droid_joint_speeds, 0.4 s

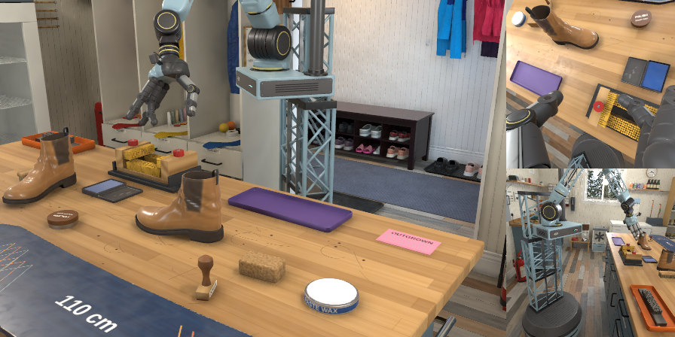R joints -38 28 5 115 57 22 28, 511 541 223, 6 53 -85, 81 -52 -27, 99, tips 0 -62 176, 30 125 157, 0 60 178, -30 123 159. Torso joints 636. Base. Camera 648 2029 530, -23 -92 -31, -97 25 -1

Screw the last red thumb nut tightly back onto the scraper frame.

[0.50, 0.00, 0.60, 0.12, 0.48, -0.32, -1.18, 0.35, 0.000, 0.000, 0.000, 0.000, 0.000, 0.000, 0.000, 0.000, 0.000, 0.000, 0.000, 0.000, 0.000, 0.000, 0.000, 0.000]
